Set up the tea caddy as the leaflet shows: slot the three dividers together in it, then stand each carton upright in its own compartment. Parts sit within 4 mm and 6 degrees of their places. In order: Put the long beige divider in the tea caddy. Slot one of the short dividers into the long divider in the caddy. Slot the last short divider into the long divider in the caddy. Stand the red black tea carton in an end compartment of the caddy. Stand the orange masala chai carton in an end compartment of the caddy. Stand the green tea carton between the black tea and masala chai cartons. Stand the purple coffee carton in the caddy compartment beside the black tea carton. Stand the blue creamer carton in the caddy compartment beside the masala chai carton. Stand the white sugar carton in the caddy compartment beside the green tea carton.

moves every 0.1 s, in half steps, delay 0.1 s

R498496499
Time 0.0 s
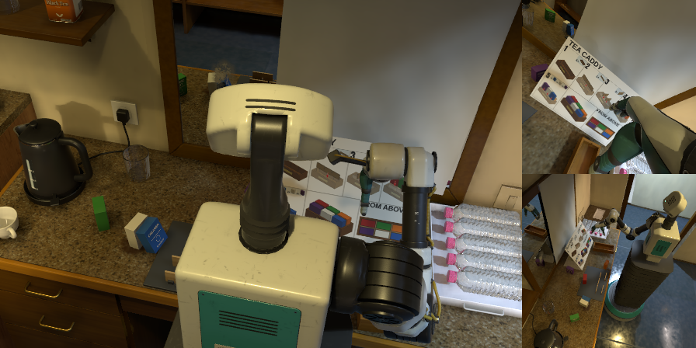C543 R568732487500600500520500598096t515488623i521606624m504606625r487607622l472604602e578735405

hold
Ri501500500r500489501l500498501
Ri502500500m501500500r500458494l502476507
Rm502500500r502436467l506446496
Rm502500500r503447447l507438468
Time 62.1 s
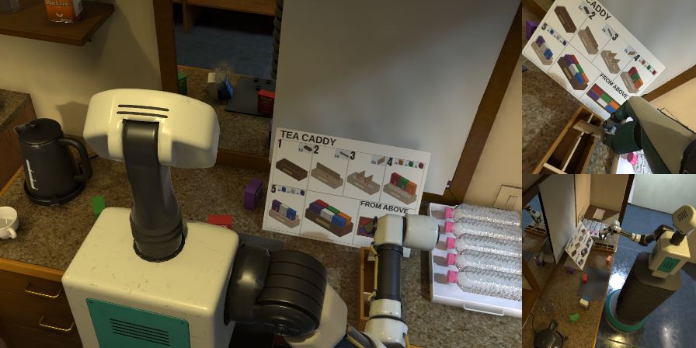C543 R588768474500600503513497599000t514537625i524550626m505554625r490543555l478542551e556734376

hold
hold
hold
hold
hold
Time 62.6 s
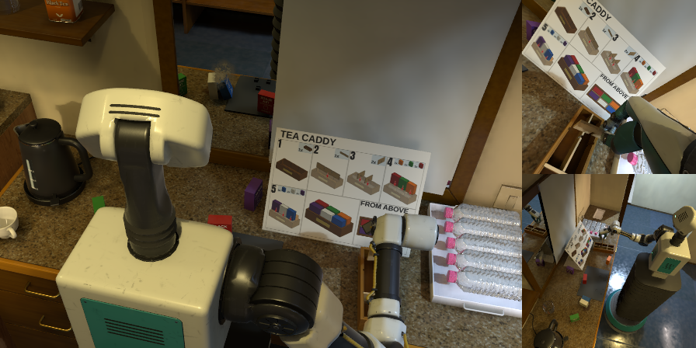C543 R589769474500600503513497599000t514537625i524550626m505554625r490543555l478542551e557733375

R496504502498508499500
R498514503497518498500
R498528503497522498500
R498540503497522498500
R498546503497514498500
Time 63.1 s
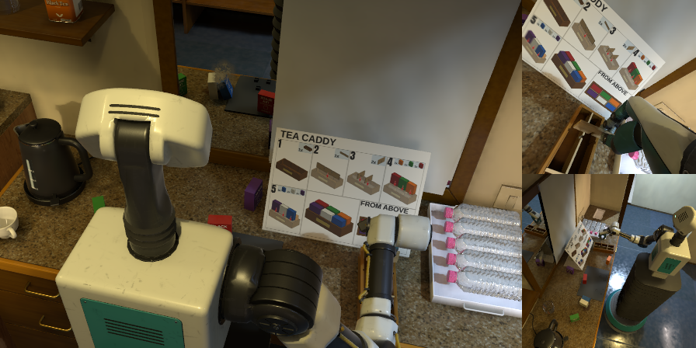C543 R588773475501600501525499597000t514537625i524550626m505554625r490543555l478542551e551737378

R497542501m500491495
R498526499
hold
hold
hold
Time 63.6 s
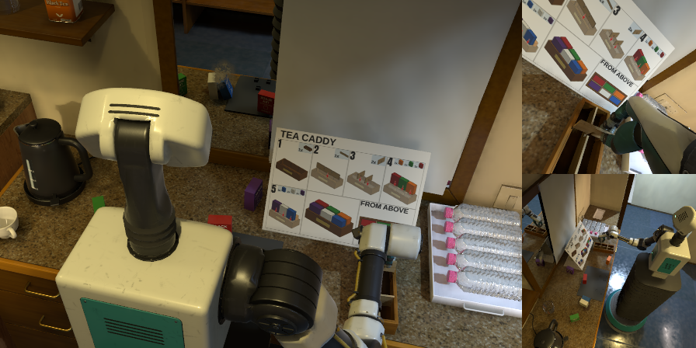C543 R588781475502600499529500596000t514537625i524550626m506553624r490543555l478542551e548738380

hold
R498500499499500502500
R498502499
R498504499
R497506501
R498506499
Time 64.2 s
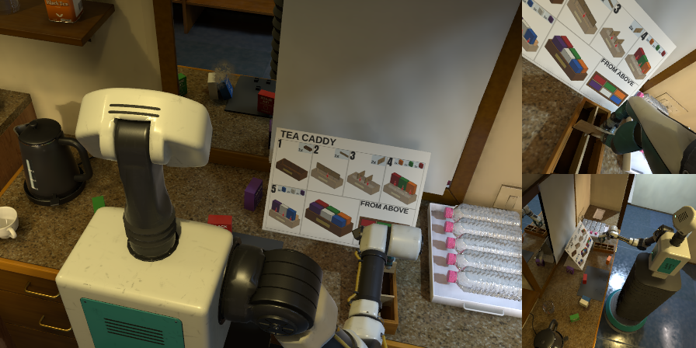C543 R588782475501600499529501596000t514537625i524550626m506553624r490543555l478542551e548738380

R498504499
R498502499
hold
hold
hold
R497498501
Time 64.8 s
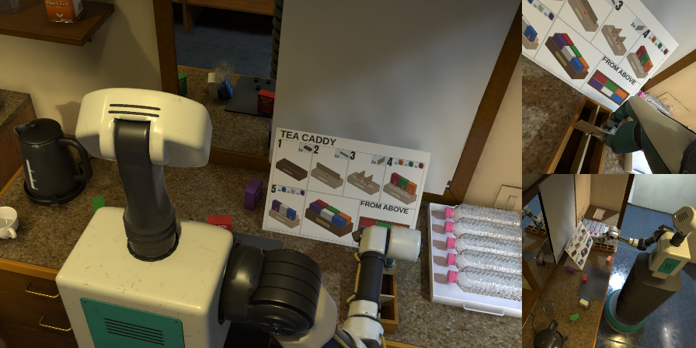C543 R588783475501600499529501596000t514537625i524550626m506553624r490543555l478542551e548738380

R497502501499500502500t505520492i499497498
R497506501
R498508499
R498508499
R498508499
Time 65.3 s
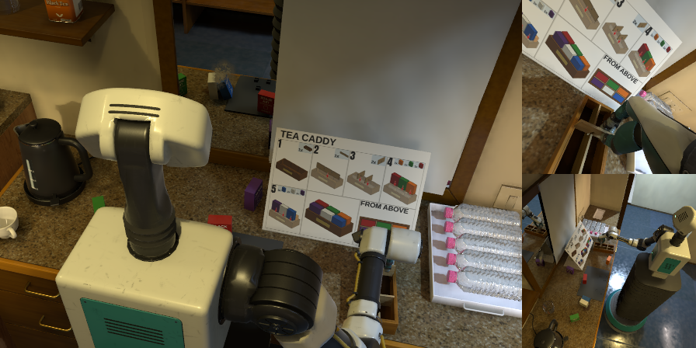C543 R588786475500600499529501596000t515537625i524551626m506553624r490543555l478542551e547738381

R497508501
R497508501
R498508499
R498508499
R498508499
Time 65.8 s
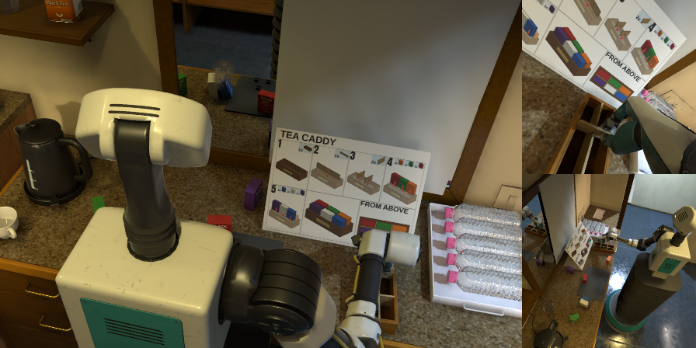C543 R588789475500600499529501596000t515537625i524550626m506553624r490543555l478542551e546739381

R498506499
R498506499
R497508501
R497508501
R498508499
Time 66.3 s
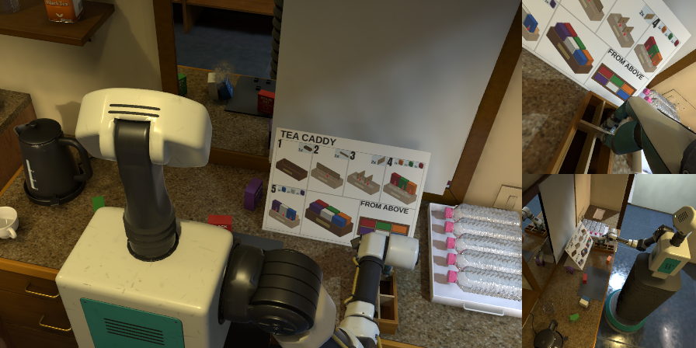C543 R588791475500600499529501596000t515537625i524550626m506553624r490543555l478542551e545739382

R498508499
R497508501
R497506501
hold
hold
